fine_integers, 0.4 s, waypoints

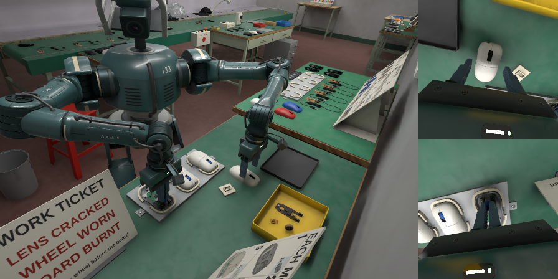R 451 -73 48, 0 0 -100, 41 -91 0, 6. L 452 235 48, 0 0 -100, 40 -92 0, 70. Base. Camera 931 -212 601, -71 41 -57, 46 89 7
45114,-7285,4843,-30711,-6553,-25,624,45158,23452,4811,30709,6458,21,6987,0,0,0

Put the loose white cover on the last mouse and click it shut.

45144,-7292,4553,-30748,-6567,37,1624,45140,23464,4041,30708,6458,22,6987,-12,-3,0
